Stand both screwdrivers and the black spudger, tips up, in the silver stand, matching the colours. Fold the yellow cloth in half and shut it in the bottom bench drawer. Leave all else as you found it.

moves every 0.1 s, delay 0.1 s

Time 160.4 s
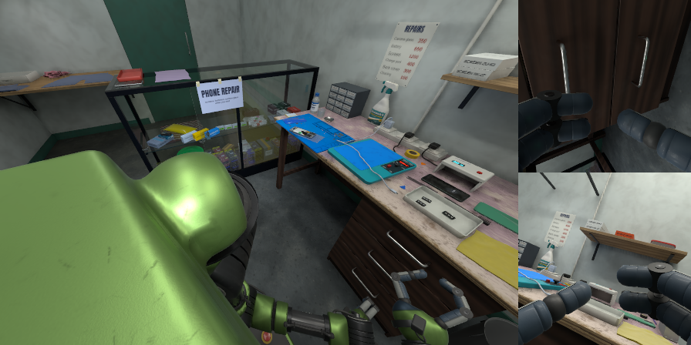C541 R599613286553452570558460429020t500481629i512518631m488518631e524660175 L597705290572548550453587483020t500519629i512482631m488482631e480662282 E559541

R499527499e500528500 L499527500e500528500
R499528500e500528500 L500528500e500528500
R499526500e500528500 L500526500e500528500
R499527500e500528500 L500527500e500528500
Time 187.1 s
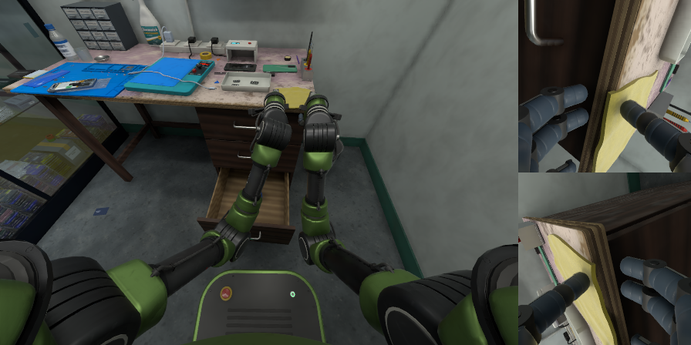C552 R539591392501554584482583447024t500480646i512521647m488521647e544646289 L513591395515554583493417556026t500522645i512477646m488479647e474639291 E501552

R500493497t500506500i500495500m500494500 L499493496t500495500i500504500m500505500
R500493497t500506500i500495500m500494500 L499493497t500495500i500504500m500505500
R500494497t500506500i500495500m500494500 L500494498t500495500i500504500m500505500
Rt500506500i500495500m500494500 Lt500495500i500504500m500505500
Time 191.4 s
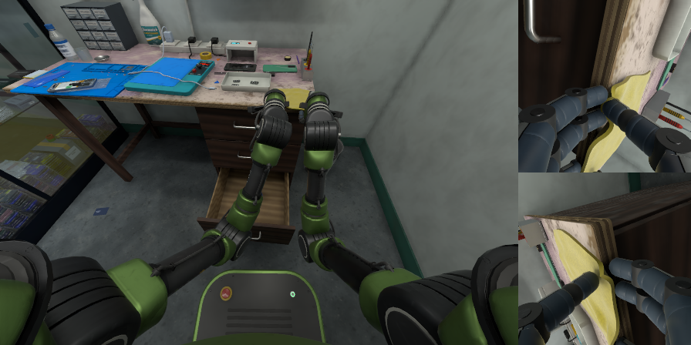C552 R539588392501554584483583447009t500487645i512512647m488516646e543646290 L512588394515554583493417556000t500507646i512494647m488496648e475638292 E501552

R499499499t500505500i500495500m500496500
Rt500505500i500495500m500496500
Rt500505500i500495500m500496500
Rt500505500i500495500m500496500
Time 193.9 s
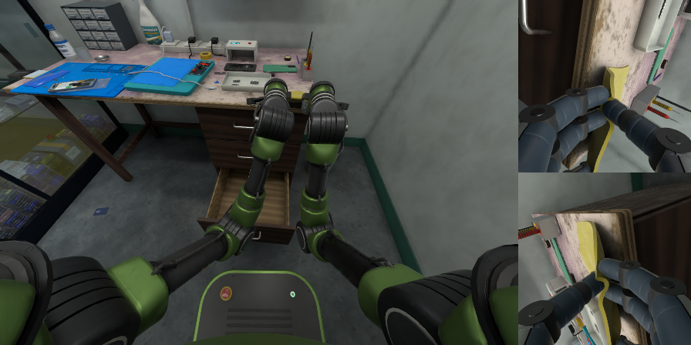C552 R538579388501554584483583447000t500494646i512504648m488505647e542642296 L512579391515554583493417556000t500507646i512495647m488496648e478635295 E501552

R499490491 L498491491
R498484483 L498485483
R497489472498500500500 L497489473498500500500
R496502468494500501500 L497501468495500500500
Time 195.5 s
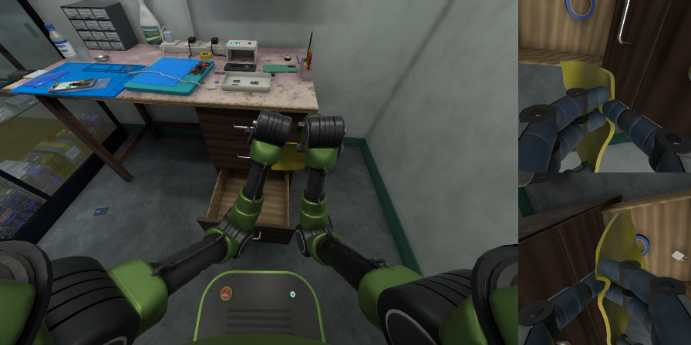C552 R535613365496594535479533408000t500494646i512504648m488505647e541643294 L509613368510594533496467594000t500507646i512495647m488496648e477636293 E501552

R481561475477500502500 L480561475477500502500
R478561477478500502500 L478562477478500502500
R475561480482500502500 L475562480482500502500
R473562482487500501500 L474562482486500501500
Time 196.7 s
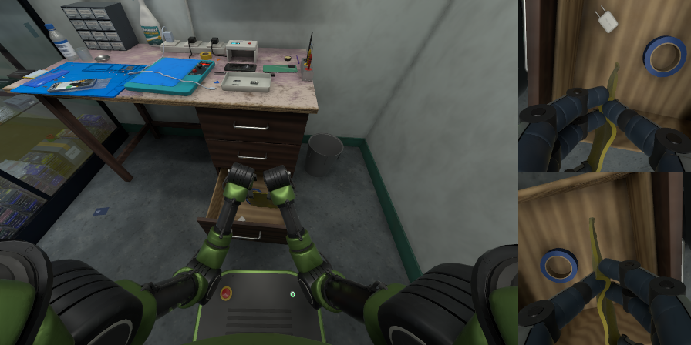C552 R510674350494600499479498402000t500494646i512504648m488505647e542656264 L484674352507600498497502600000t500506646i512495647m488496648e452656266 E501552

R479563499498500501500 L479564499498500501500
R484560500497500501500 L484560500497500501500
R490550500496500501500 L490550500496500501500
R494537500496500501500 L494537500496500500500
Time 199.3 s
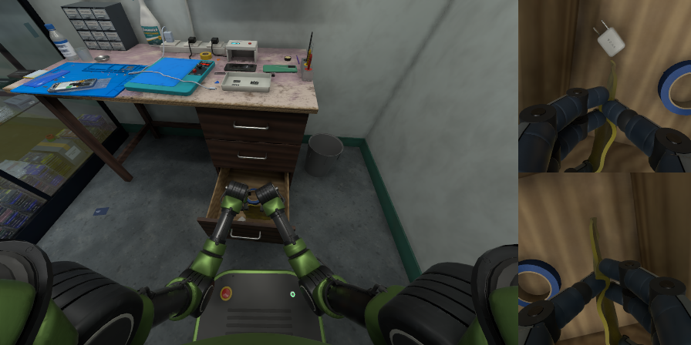C552 R504704351492599493479492403000t500494646i512504648m488505647e543657261 L479704352507599492497509600000t500506646i512495647m488496648e448658259 E501552

R503523518 L504519518
R503521524 L503519524
R503520527 L503519527
R503520526 L502520526
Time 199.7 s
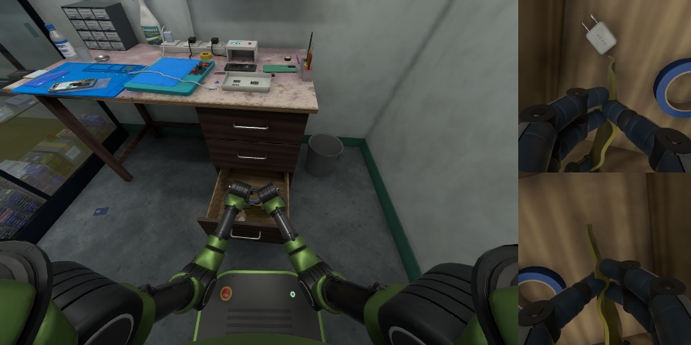C552 R506712356492599493479492403000t500494646i512504648m488505647e542656264 L480710358507599491497509600000t500506646i512495647m488496648e449657263 E501552

R502522524 L502522524
R503525521 L502525521
R502526520 L502526519
R502527519 L502527519
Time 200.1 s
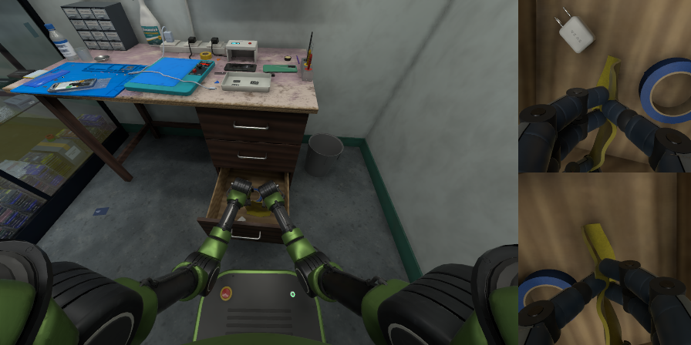C552 R507719364492599493479491403000t500494646i512504648m488505647e540654271 L481717366507599491497509600000t500506646i512495647m488496648e451654271 E501552

R502527518 L502527519
R502525517 L501525517
R502521515 L501521515
R501514510 L501514509
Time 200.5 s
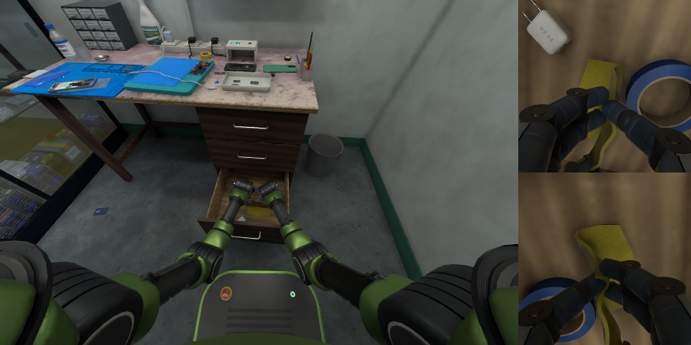C552 R507728370492599493479491403000t500494646i512504648m488505647e538651278 L481726372507599491497509600000t500506646i512495647m488495648e453652278 E501552

hold
hold
hold
hold
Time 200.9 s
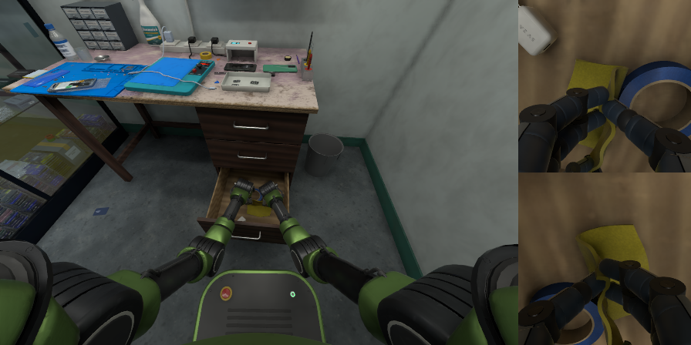C552 R507732372492599493479492403000t500494646i512504648m488505647e537649282 L482730374507599492497509600000t500506646i512495647m488495648e454650281 E501552

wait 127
R501504494 L500504495
R501509489 L500509489
R501513485 L501514484
R501514486 L501517483
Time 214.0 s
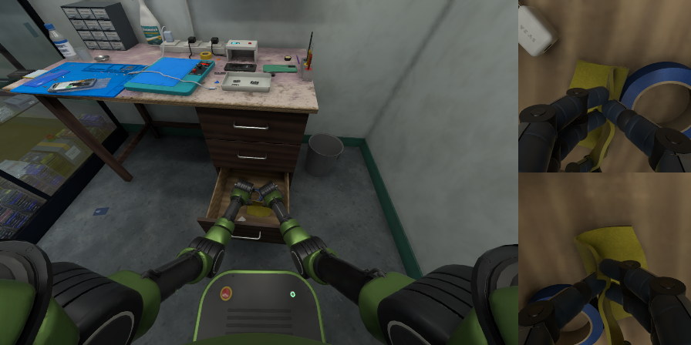C552 R508733371492599493479492403000t500494646i512504648m488505647e538650281 L482731373507599492497509600000t500506646i512495646m488496648e454651280 E501552

R501516489500499500500 L501520484500499500500
R502517492500498500500 L501523485500498500500
R501517495500497500500 L501522489500498500500
R501517497 L500520491500498500500
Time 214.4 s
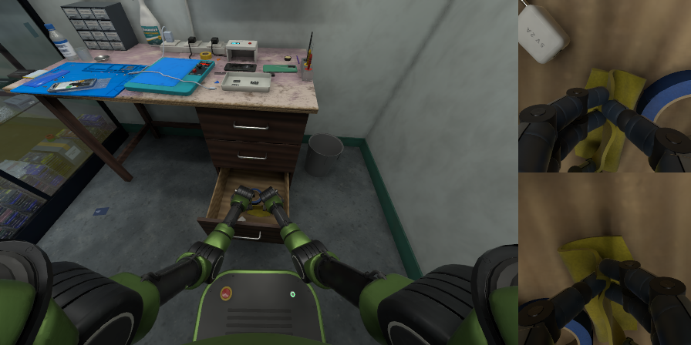C552 R508738367492599493480492402000t500494646i512504648m488505647e538651279 L482737368507599492496508600000t500506646i512495646m488496648e453652277 E501552

R500512498 L500514495
hold
hold
hold
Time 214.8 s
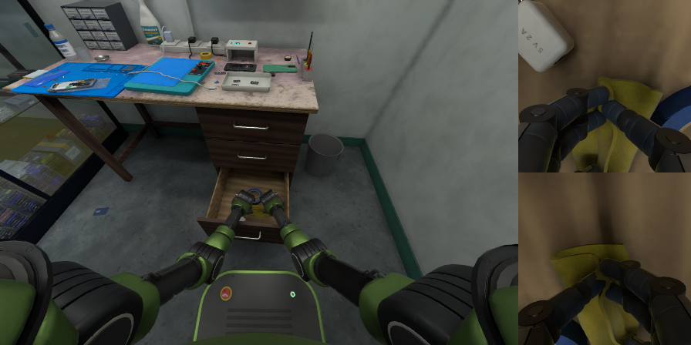C552 R508743366493599493482492402000t500494646i512504648m488505647e538650280 L482743365507599492494509599000t500506646i512495646m488496648e454652277 E501552

hold
R500499499t500509495i500493496m500495497 L499499498t500491496i500505498m500508496
R500499498t500500498i500501498m500502499 L499499495t500500498i500498499m500499498
Rt500490499i500511499m500510499 L499499493t500510499i500490500m500490499
R500499497t500487500i500514500m500512500 L499499492t500513500i500487500m500487499
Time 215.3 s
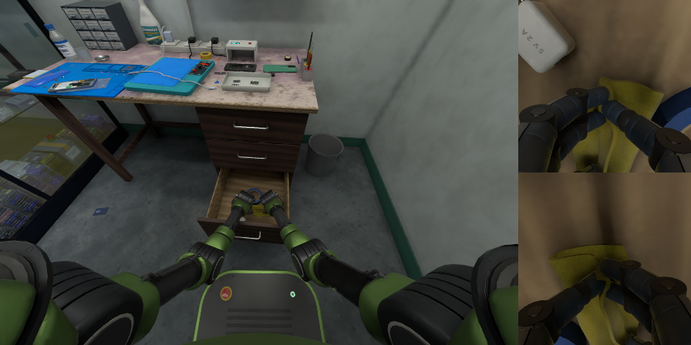C552 R508743366493599493482492402000t500494646i512504647m488506646e538650279 L482743365507599492494508599000t500506646i512495646m488495647e454652277 E501552

Rt500488500i500513500m500511500 L499499492t500513501i500488501m500487500
R500499497t500494500i500507500 L499498493t500507500i500493500m500493500
Rt500498500 L500494494t500502500
R500499497 L500489494
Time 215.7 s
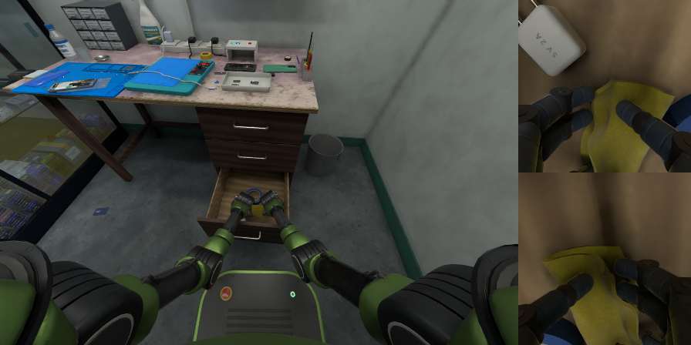C552 R508743365493599493482492402019t500481645i512517646m488517646e538651279 L482743363507599492494509599020t500519646i512482647m488482646e453653274 E501552

L500482495
R499498497 L500475497
R499494497 L500462499i500501500
R499491497 L500449500
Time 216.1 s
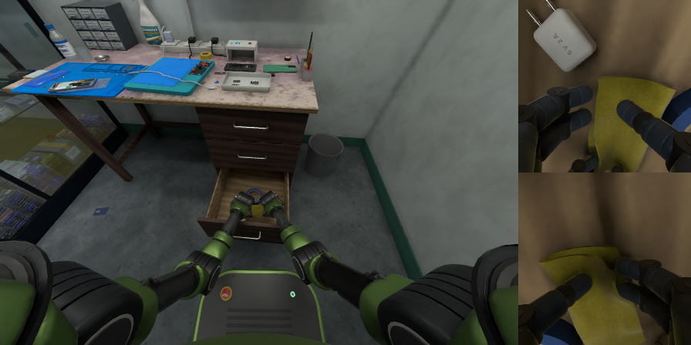C552 R508743365493599493482492402020t500481645i512518646m488518646e538651278 L482738361507599492494508599021t500519646i512481646m488482646e452655270 E501552

R500488497 L500437500
R500486498 L500432499500499500500
R500483499 L498430495501495500500
R500479500 L496431491503490499500
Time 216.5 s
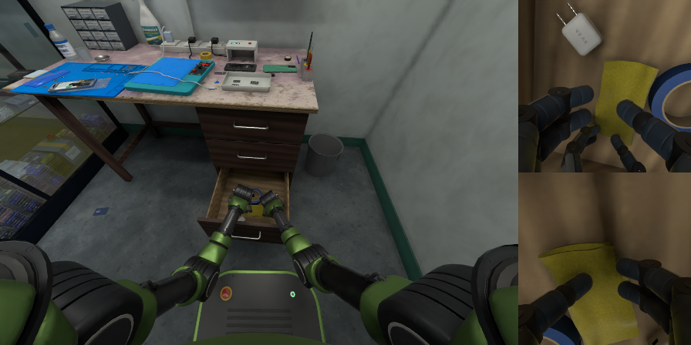C552 R508739364493599493482492402020t500481645i512518646m488518646e539652275 L482720361507599493494508600020t500519646i512482646m488482646e450656267 E501552

R500473500 L492437484505484497500
R500466500 L488445478507480496500
R500460500 L484454472507478495500
R500457500 L481460468507477495500
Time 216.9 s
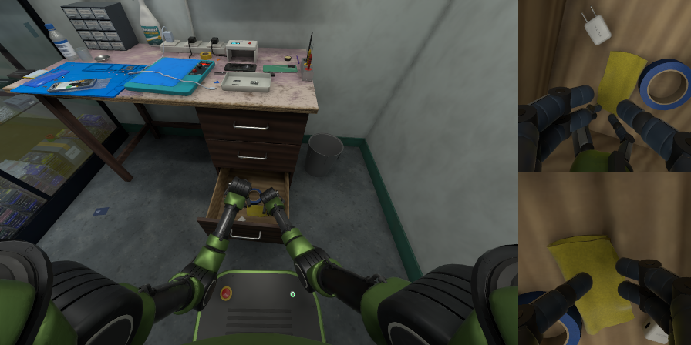C552 R508732364493599493482492402020t500481645i512518646m488518646e540653273 L480699357510599499480503598020t500519646i512482646m488482646e449657261 E501552

R501456499 L479466465507477495500
R501455499 L478472463507477495500
R502455498499500501500 L478478460507477495500
R504457495497500501500 L477484457506476495500
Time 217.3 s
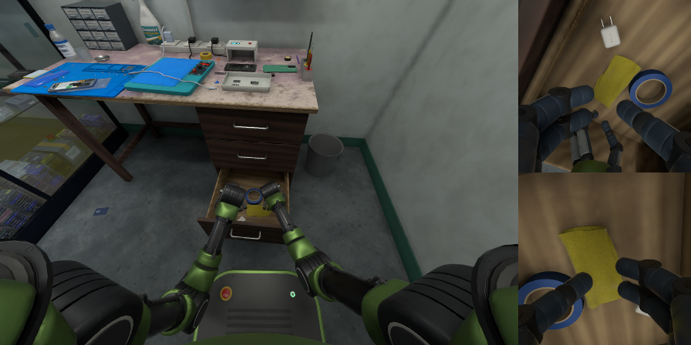C552 R508718364493600493482492402020t500481645i512518646m488518646e541654270 L473687347515598511456497590020t500519646i512482646m488482646e444659248 E501552

R509460489495499502500 L476489455506476495500
R515464483494499503500 L475494455505476495500
R519468478493499504500 L475499454505477495500
R521471476492500504500 L475503455505477495500
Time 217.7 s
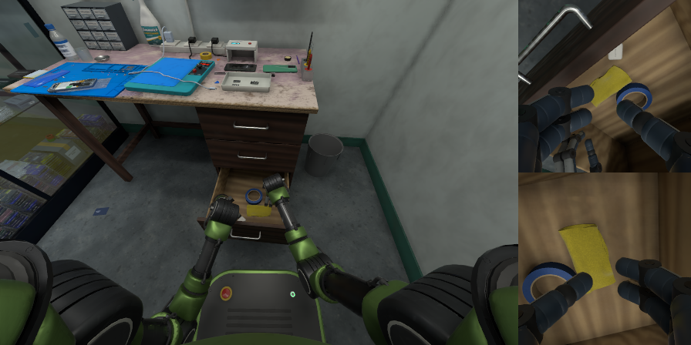C552 R510704361491599490482488402020t500481645i512518646m488518646e542655269 L466683333516596522433494574020t500519646i512482646m488482646e438659232 E501552

R523472474492500504500 L475507455505477495500
R523474473492500503500 L475511457505476495500
R524474473492499503500 L475516461505476494500
R524475473492499503500 L476520465505477495500
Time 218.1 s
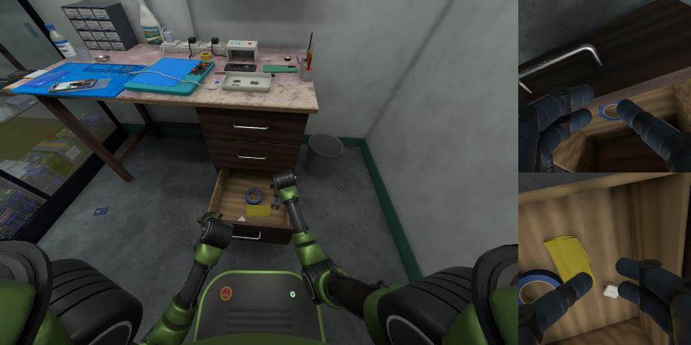C552 R517695353486597482483479404020t500481645i512518646m488518646e546656266 L458684319515594532416495554020t500519646i512482646m488482646e429654216 E501552

R523476473492499504500 L477526472506477495500
R522477474493500504500 L480531481506477495500
R519480477494500503500 L485538495507478496500
R516483480494499502500 L490542506506480497500
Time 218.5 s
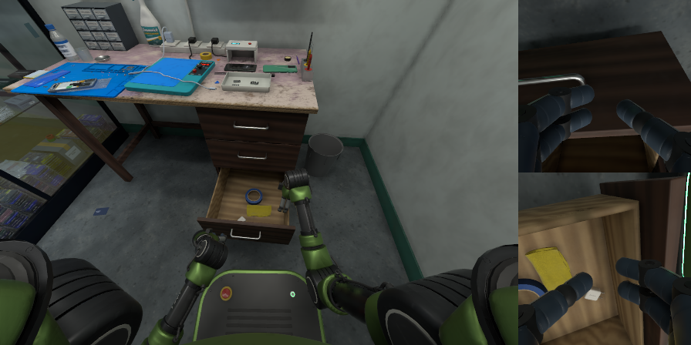C552 R525687344482595474485471406020t500481645i512518646m488518646e548657263 L450692309511590542404498529020t500519646i512482646m488482646e423649204 E501552

R513487485 L495539513505485498500
R510490489497500501500 L499530514504490499500
R506494493498500501500 L501518510
hold
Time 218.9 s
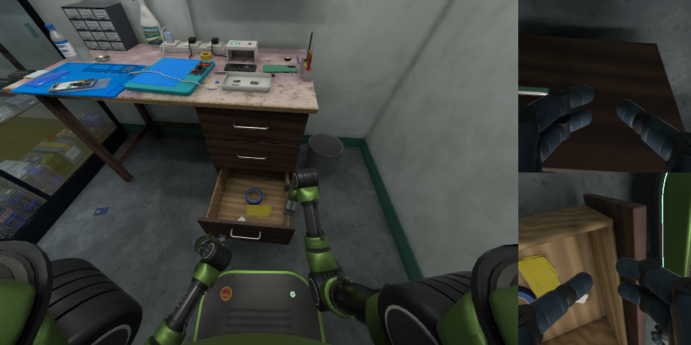C552 R530682339481593469486466407020t500481645i512518646m488518646e550657261 L448705312505587549401500511020t500519646i512482646m488482646e424650206 E501552

hold
hold
hold
L500500508t500496500i500503500m500504500
L501500516t500497499i500501500m500502500
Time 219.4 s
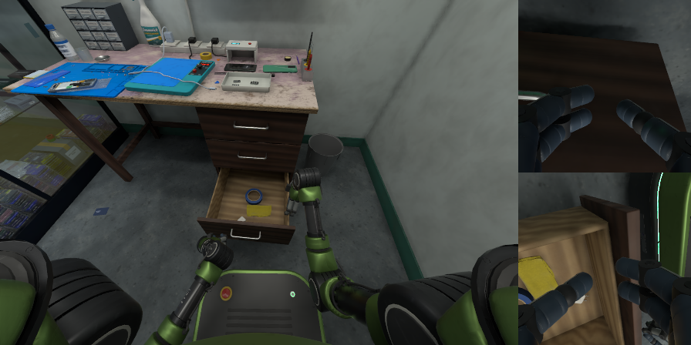C552 R530682338480593468486465407020t500481645i512518646m488518646e550657261 L448707314504587550400499509020t500519646i512482646m488482646e424651208 E501552

L502500523t500494498i500504499m500504499
L503499526t500499500i500500501m500501500
L503499533t500497499i500502499m500503499
L504499541t500501501i500501501m500501501
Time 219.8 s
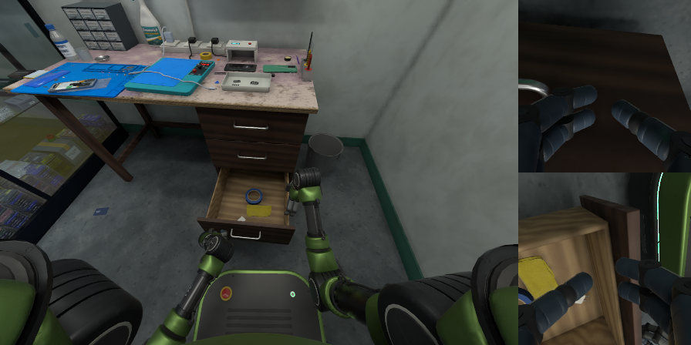C552 R530682338480593468486465407020t500481645i512518646m488518646e550657261 L448707320504587549400500509013t500515644i512485646m488485646e428653212 E501552

L505499552t500499500i500502500m500501500
L506499561t500496499i500503499m500503499
L506499565t500493497i500506498m500506498
L506498567t500501501i500499500m500500501
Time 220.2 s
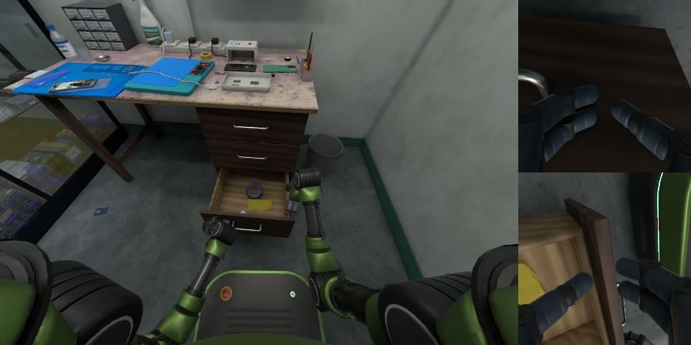C552 R530682338480593468486465407020t500481645i512518646m488518646e550657261 L450707334504587549400500509011t500514645i512486646m488486646e435657224 E501552

L506498568501499500500t500504502i500498501
L506498568m500498502
L506499568
L506499567
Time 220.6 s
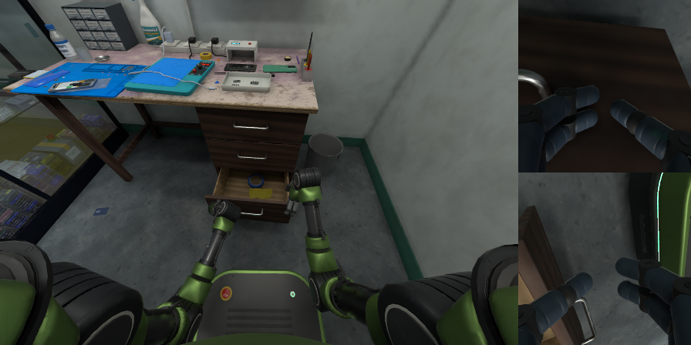C552 R530682338480593468486465407020t500481645i512518646m488518646e550657261 L451707355504587549400500509011t500514645i512487646m488487646e442659244 E501552

L506499567
L506499567
L505498563m500498502
L505498557
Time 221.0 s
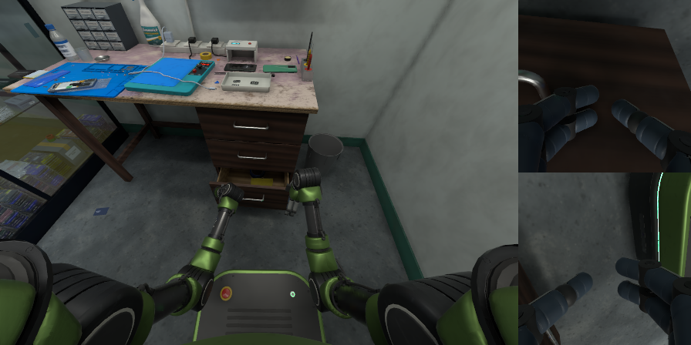C552 R530682338480593468486465407020t500481645i512518646m488518646e550657261 L453708377504587549400500509012t500515646i512486646m488487646e447657264 E501552

L504498547
L504499537m500498501
L503499528
L502499522
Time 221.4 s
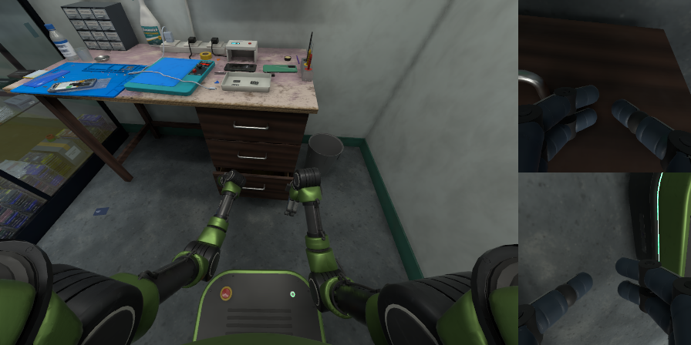C552 R530682338480593468486465407020t500481645i512518646m488518646e550657261 L454707393504587549400499509012t500515646i512486646m488486647e451651280 E501552

L502499517
L501499513m500498500
L501499510
L501499508
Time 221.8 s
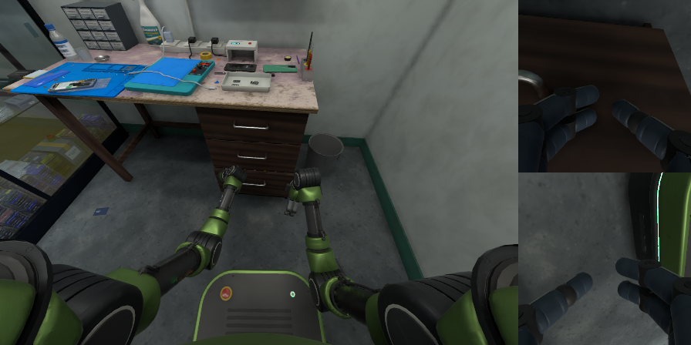C552 R530682338480593468486465407020t500481645i512518646m488518646e550657261 L455707399504587549400499509012t500515646i512486646m488486647e452648286 E501552

L502499508
L502499508
L502498509
L501498508
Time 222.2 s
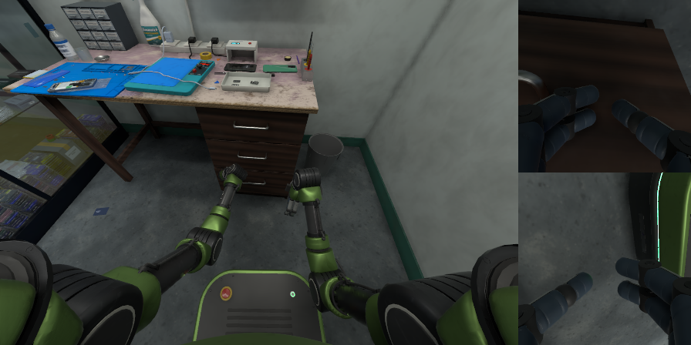C552 R530682338480593468486465407020t500481645i512518646m488518646e550657260 L455708401504587549400499509012t500515646i512486646m488486647e452647288 E501552

L501498506m500499501
hold
hold
hold
L500495492t500509500i500491500m500490501
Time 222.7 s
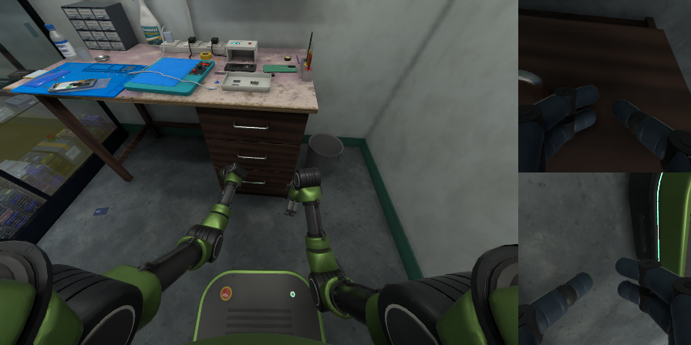C552 R530682338480593468486465407020t500481645i512518646m488518646e550657261 L455708402504587549400499509012t500515646i512486646m488486646e452646290 E501552

L499491480t500517500i500483500m500479500
L497484464t500518500i500482500m500474499
L496478455m500487499
L495471452m500497500
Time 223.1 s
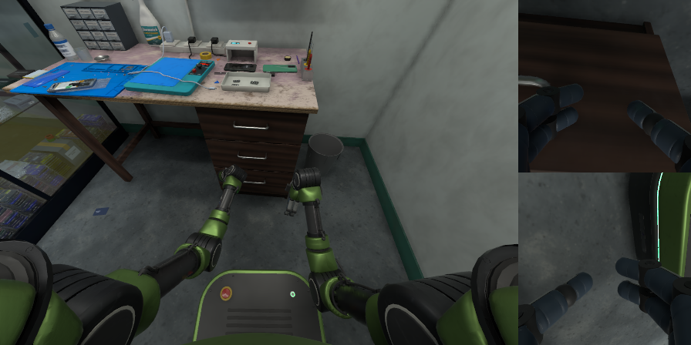C552 R530682337480593468486465407020t500481645i512518646m488518646e550657260 L455704396504587550400499509046t500531646i512471647m488466647e451649284 E501552

L496466454m500503500
L496462457
L496461461
L497466468
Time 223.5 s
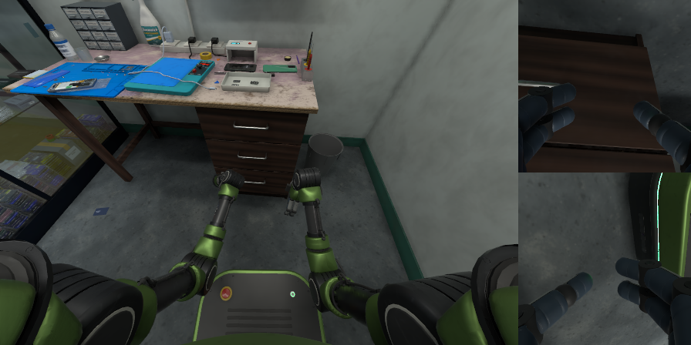C552 R530682338480593468486465407020t500481645i512518646m488518646e550657261 L453693381504587550400499509051t500534646i512467646m488466646e449655270 E501552

L498473476
L499483485
hold
hold
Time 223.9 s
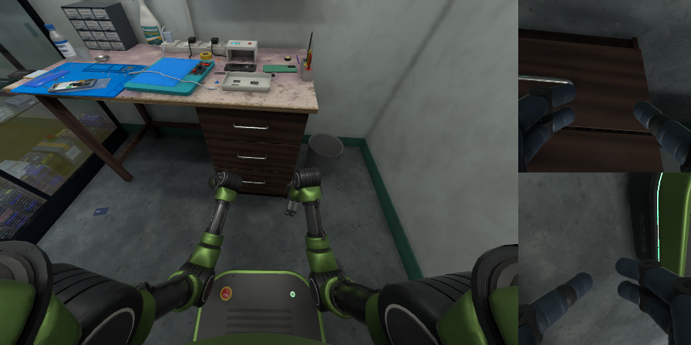C552 R530682338480593468486465407020t500481645i512518646m488518646e550657261 L453685374504587550400500509051t500534646i512467646m488466646e447657263 E501552

hold
hold
hold
hold
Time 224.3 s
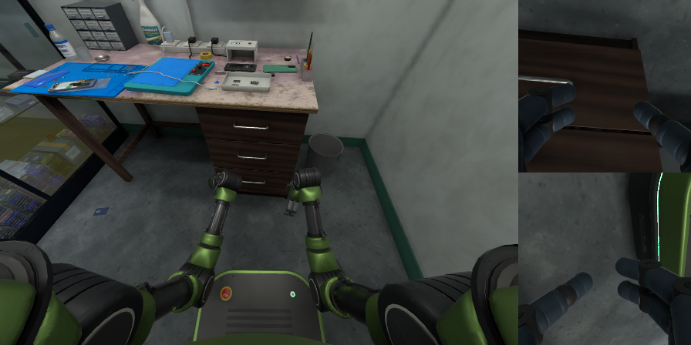C552 R530682338480593468486465407020t500481645i512518646m488518646e550657261 L453685373504587550400500509051t500534646i512467646m488466646e447657263 E501552

hold
hold
hold
hold
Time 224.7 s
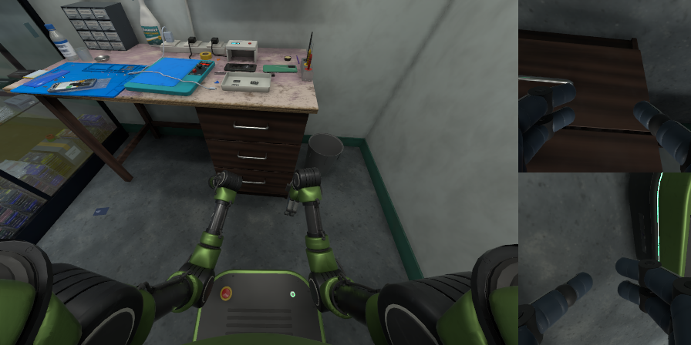C552 R530682338480593468486465407020t500481645i512518646m488518646e550657261 L453685374504587550400500509051t500534646i512467646m488466646e447657263 E501552

done
